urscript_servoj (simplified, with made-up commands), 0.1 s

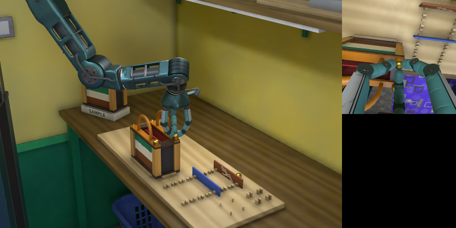R joints 20 26 75 40 -112 81, 499 -81 174, 0 0 -100, 2 -100 0, 13, tips 0 -15 153, 13 7 153, -13 7 153. Torso joints 823. Base. Camera 332 -1420 813, 10 91 -39, 99 -12 -1
servoj([0.3447, 0.4595, 1.3136, 0.7022, -1.9540, 1.4215])
rq_move(232)
set_thumb([0.000, -0.015, 0.153])
set_index([0.013, 0.007, 0.153])
set_middle([-0.013, 0.007, 0.153])
set_torso([0.823])
set_base([0.000, 0.000, 0.0000])

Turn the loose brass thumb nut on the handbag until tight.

servoj([0.3517, 0.4241, 1.3629, 0.7139, -1.8741, 1.5421])
set_thumb([0.000, -0.015, 0.152])
set_index([0.012, 0.008, 0.153])
set_middle([-0.013, 0.007, 0.152])
set_base([0.000, 0.000, 0.0002])
